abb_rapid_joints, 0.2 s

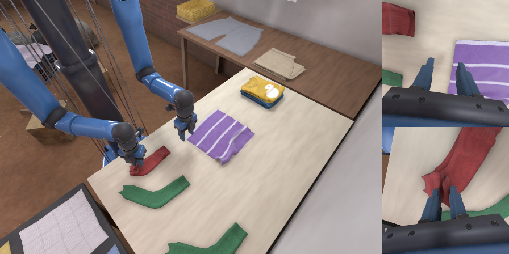R joints -28 -4 105 0 -102 79, 371 -65 808, -1 -1 -100, 78 62 -1, 20. L joints -7 1 107 0 -108 6, 433 176 847, 0 0 -100, 0 100 0, 44. Torso joints 707. Base. Camera 833 -165 1566, -46 42 -78, 70 72 -2
T_ROB_R: MoveAbsJ [-27.6,-4.1,105.2,-0.3,-101.6,78.9], vmax, fine, tool0;
T_ROB_R: g_MoveTo 20.3;
T_ROB_L: MoveAbsJ [-6.5,0.5,107.3,-0.3,-107.6,6.3], vmax, fine, tool0;
T_ROB_L: g_MoveTo 44.0;
Set_torso [706.7];
Set_base [0.0,0.0,0.0];

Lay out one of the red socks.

T_ROB_R: MoveAbsJ [-26.8,-5.5,110.2,0.3,-104.8,78.3], vmax, fine, tool0;
T_ROB_R: g_MoveTo 42.3;
T_ROB_L: MoveAbsJ [-6.5,0.6,107.2,-0.3,-107.6,6.2], vmax, fine, tool0;
Set_base [0.0,-0.2,0.0];
